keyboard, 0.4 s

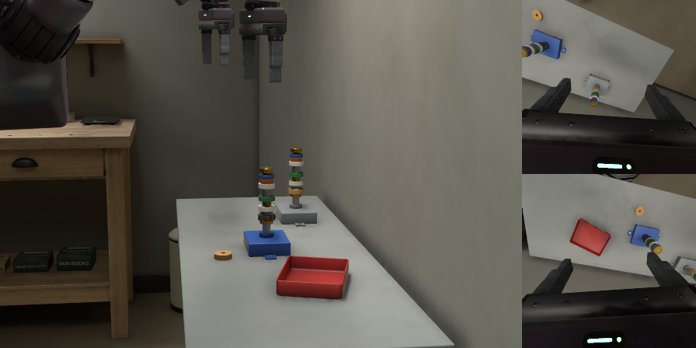R 2 76 1447, 1 100 0, -40 0 92, 110. L -109 64 1869, 1 100 0, -40 0 92, 110. Base. Camera 467, 0 18 98, 100 0 0

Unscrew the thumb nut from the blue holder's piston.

R> d6 f2 w2 L> d6 f3 w2 B 1 0 0.0
